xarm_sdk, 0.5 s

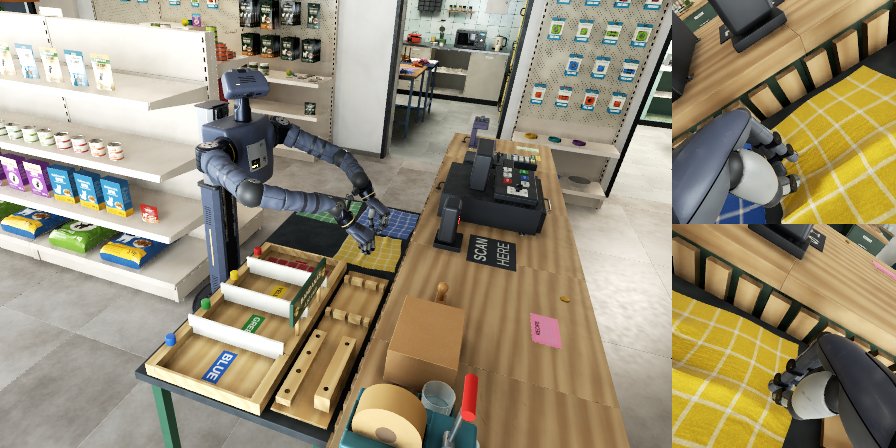R 678 -86 51, 2 19 -98, 99 10 4, 0, tips 14 42 124, 24 48 125, 6 51 125, -10 41 62, -22 40 56. L 657 82 50, 5 -18 -98, -99 -10 -3, 6, tips 15 -29 125, 24 -56 127, 5 -44 119, -10 -42 57, -22 -42 51. Base. Camera 1179 -1388 929, -38 79 -49, 88 46 5
right.set_servo_cartesian([677.8, -85.9, 50.8, 177.9, -10.9, 96.0])
right.set_gripper_position(0)
right.move_thumb(13.8, 41.8, 124.1)
right.move_index(23.8, 47.7, 124.8)
right.move_middle(6.0, 50.9, 125.3)
right.move_ring(-9.7, 41.1, 61.6)
right.move_little(-21.7, 39.6, 55.8)
left.set_servo_cartesian([657.3, 82.2, 50.4, -178.2, -10.4, -84.8])
left.set_gripper_position(54)
left.move_thumb(14.7, -28.8, 124.9)
left.move_index(23.9, -55.7, 127.2)
left.move_middle(5.4, -44.1, 119.4)
left.move_ring(-9.9, -42.5, 56.7)
left.move_little(-22.2, -41.7, 51.4)
base.move(0.0, 0.0, 0.0)

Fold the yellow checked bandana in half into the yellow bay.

right.set_servo_cartesian([677.8, -85.9, 50.5, 177.9, -10.9, 96.0])
right.move_thumb(15.0, 45.7, 122.9)
right.move_index(24.9, 49.9, 124.9)
right.move_middle(5.8, 49.1, 124.4)
right.move_ring(-9.7, 41.1, 62.5)
right.move_little(-20.7, 39.5, 56.6)
left.set_servo_cartesian([657.2, 82.4, 50.4, -178.2, -10.4, -84.8])
left.set_gripper_position(623)
left.move_thumb(14.8, 12.4, 122.8)
left.move_index(14.7, -105.4, 123.5)
left.move_middle(5.8, -43.2, 74.8)
left.move_ring(-9.9, -40.9, 65.4)
left.move_little(-21.3, -38.7, 59.9)
